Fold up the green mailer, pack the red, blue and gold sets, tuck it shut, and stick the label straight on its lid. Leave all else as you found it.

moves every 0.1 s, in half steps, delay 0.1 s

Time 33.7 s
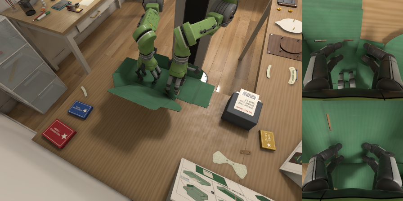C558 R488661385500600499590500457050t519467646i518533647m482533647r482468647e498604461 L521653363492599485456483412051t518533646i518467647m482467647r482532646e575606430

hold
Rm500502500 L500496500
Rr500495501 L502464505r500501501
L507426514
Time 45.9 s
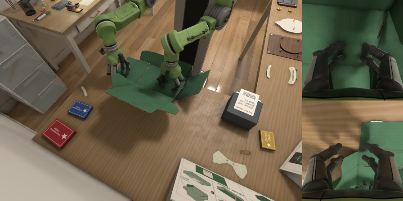C558 R452658387505598481549515586050t519467646i518533647m482533646r482467646e488598466 L515662373500600499590500456040t519531646i518475645m482473645r482528645e570607427

R562456539502500512500
R567466521506500511500
R565480499508500512500
R561492478507500509500
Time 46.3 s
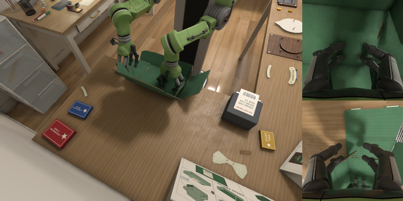C558 R464650395496598482548518586050t519467646i518533647m482533646r482466647e496599476 L515662373500600499590500456040t519531646i518475645m482472645r482528645e569607427

R553502466
R541512459
R530518460
R523520466
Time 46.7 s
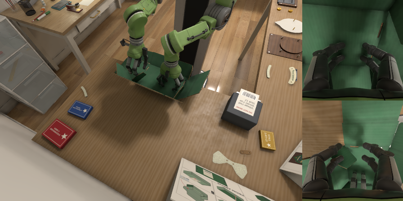C558 R475650388491598485548517586050t519467646i518533647m482533646r482467646e498599472 L515662373500600499590500456040t519531646i518474645m482472645r482528645e569607427

R515520474
R509514484
R503506493r500500501
hold
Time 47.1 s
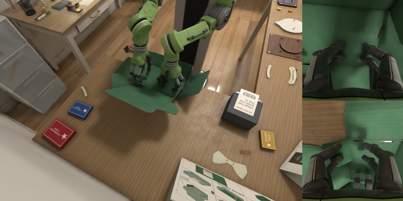C558 R479654382492599485548517586050t519467646i518533647m482533646r482468646e498599467 L515662373500600499590500456040t519531646i518474645m482472645r482528645e569607427

hold
R503484503
R507440509r500499500
R507414525
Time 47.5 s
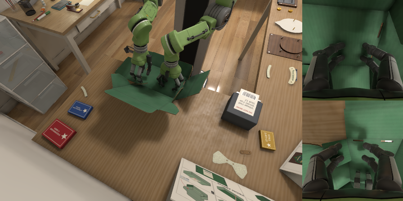C558 R479653383492598485548517586050t519467646i518533647m482533646r482468647e498599467 L515662373500600499590500456040t519531646i518474645m482472645r482528645e569607427

R505422550505500498500
R501448576508500497500
R497480594510500496500
R493504605514500493500
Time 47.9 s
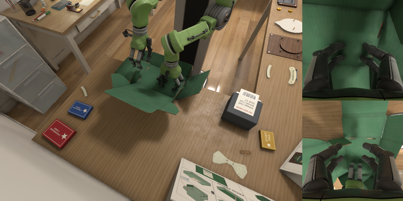C558 R480638390492599486548516586050t519467646i518533647m482533646r482467647e499595475 L515662373500600499590500456040t519531646i518474645m482472645r482528645e569607427

R491512609514500493500
R491512609513500495500
R493512610516500494500
R494526593513500495500e524488562
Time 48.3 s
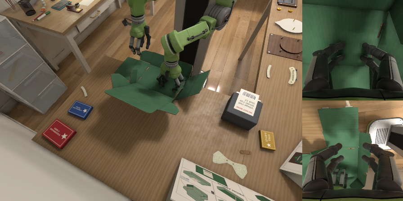C558 R479638416497600494548507587050t519467646i518533647m482533646r482467647e502594492 L515662373500600499590500456040t519531646i518474645m482472645r482528645e569607427

R496562550e517506537
R499586513504500500500
R495578491
R490548478
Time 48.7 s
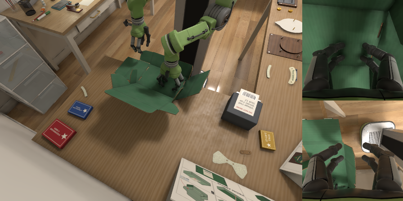C558 R478650429500600500548500588050t519467646i518533647m482533646r482467647e506595500 L515662373500600499590500456040t519531646i518474645m482471645r482528645e569608427

R479514463
R473484450497500501500
R476466442492500503500
R488462441489500506500
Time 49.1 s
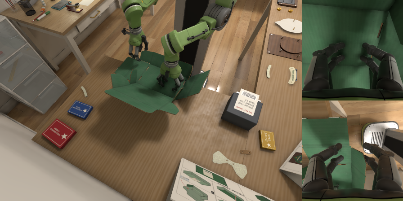C558 R474654422500600500548500588050t519467646i518533647m482533646r482467647e503598493 L515662373500600499590500456040t519531646i518474645m482471645r482528645e569608427

R504468439485500509500
R518476440486500507500m500499500
R533486453492500503500
R542494466500500500500m500498500
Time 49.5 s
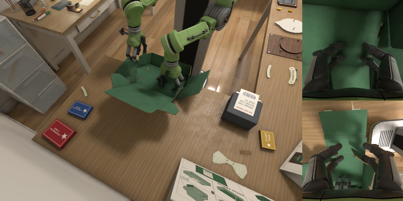C558 R473648410495600492548510587050t519467646i518533647m482534647r482467647e501598487 L515662373500600499590500456040t519531646i518474645m482471645r482528645e570608427

R550504478506500496500
R549512486509500493500
R545518495512500492500
R539522499514502493500
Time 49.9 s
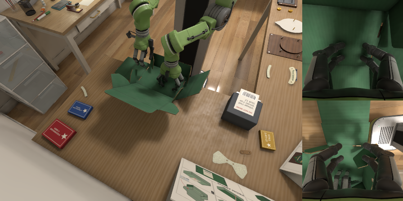C558 R484648403496600494548507588050t519467646i518533647m482533647r482467647e500598482 L515662373500600499590500455040t519531646i518474645m482471645r482528645e570608427

R530520502
R518514503
R509508504
hold
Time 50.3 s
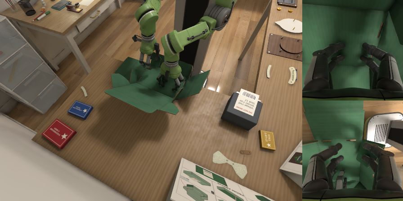C558 R491652404499600500548500588050t519467646i518533647m482532647r482467647e500598479 L515662373500600499590500455040t519531646i518474645m482471645r482528645e569608427

Rm500501499
R499482497
R495436491
R486410498496504505500m500502500
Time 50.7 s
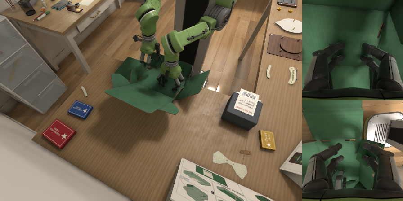C558 R491651404500600500548500588050t519467646i518533647m482532646r482467647e500598479 L515662373500600499590500456040t519531646i518474645m482471645r482528645e569608427

R470434520488516514500
R457470541480524522500m500501501
R453496550477528525500
R452510552477528525500
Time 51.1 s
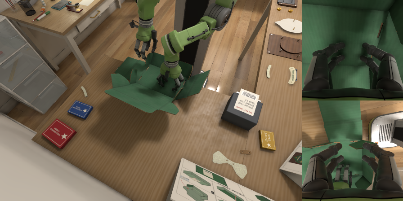C558 R485637407490599491556513582050t519467646i518533647m482533646r482467647e501595486 L515662373500600499590500455040t519530646i518474645m482471645r482528645e569608427

R452514552478528528500m500499500
R453514550478530528500
R453514550476530527500
R452516552476528527500
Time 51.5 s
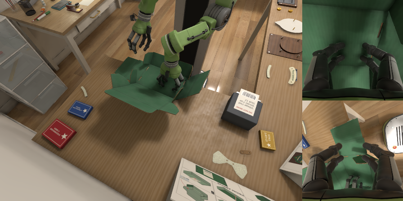C558 R474639418468592478567538563050t519467646i518533647m482533647r482467647e504600506 L515662373500600499590500455040t519531646i518474645m482471645r482528645e569608427

R454516552476528527500
R457528547478528526500
R458560539483522521500
R464590528488514514500
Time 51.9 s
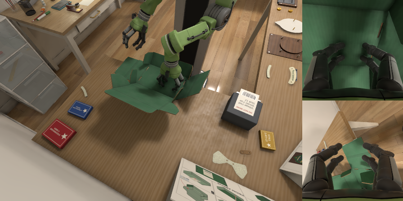C558 R463643430446579472569561539050t519467646i518533647m482533647r482467647e505600523 L515662373500600499590500455040t519531646i518474645m482471645r482528645e569608427

R474608520
R485598511
R494554504
R498516499
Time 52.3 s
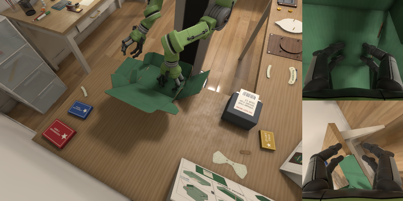C558 R457663434439574471567567531050t519467646i518533647m482533647r482467647e508603526 L515662373500600499590500455040t519531646i518474645m482471645r482528645e569608427

hold
hold
R491506485
R483510473
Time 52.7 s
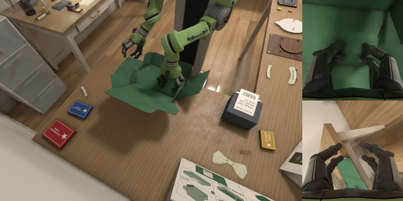C558 R456665434439574471567567532050t519467646i518533647m482533647r482467647e509603526 L515662373500600499590500455040t519531646i518474645m482471645r482528645e569608427

R479506467
R480494470
R486468481
R492442494
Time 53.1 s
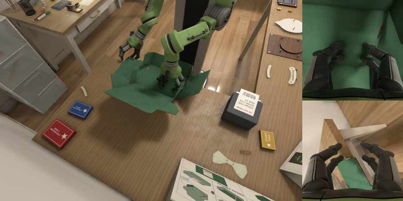C558 R452666429439574471567567532050t519467646i518533647m482533647r482467647e509606519 L515662373500600499590500455040t519531646i518474645m482471645r482528645e569608427

R499428497502500494500
R504424495506502490500
R510424487509502484500
R517428479510500480500
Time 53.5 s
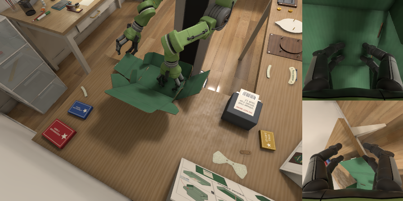C558 R452652428442577473570564533050t519467646i518533647m482534647r482467647e510604518 L515662373500600499590500455040t519531646i518474645m482471645r482528645e569608427

R524434473512498477500
R532440466514496471500
R543446455516494468500
R555456445516492466500m500497500
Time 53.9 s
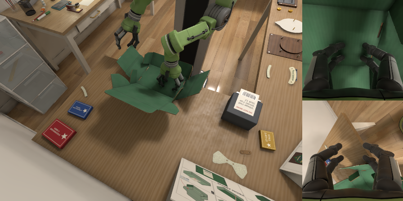C558 R457638423457588479579548539050t519467646i518533647m482535647r482467647e507602507 L515662373500600499590500456041t519531646i518474645m482471645r482528645e569608427

R566468436518494466500m500496500
R572480432516502466500
R566496441514530467500m500495500
R556512454511560468500
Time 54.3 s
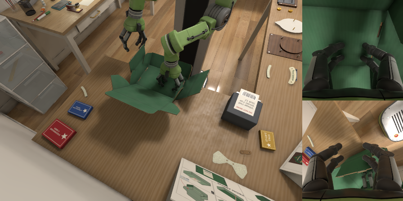C558 R471631411480597490586523546050t519467646i518533647m482533647r482467647e501597487 L515662373500600499590500456041t519530646i518473645m482471645r482529645e569608427

R540520467505578472500e487492447
R524524478500586478500e491498470
R518524482498586488500m500501499e497512481 Le505504504
R518524482500576496500m500502499e498522484 Le505502504
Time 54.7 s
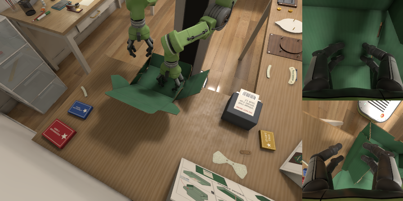C558 R481635403498600500600502494050t519467646i518533647m482530647r482467647e498595475 L515662373500600499590500456041t519530646i518473645m482470645r482529645e570608427

R516526478500554500500m500503500e501522483 Le505500504
R509520478500532500500m500504500
R505480487500516500500m500504501
R501438492497504501500i500503500m500504500e499458493 Le505504504
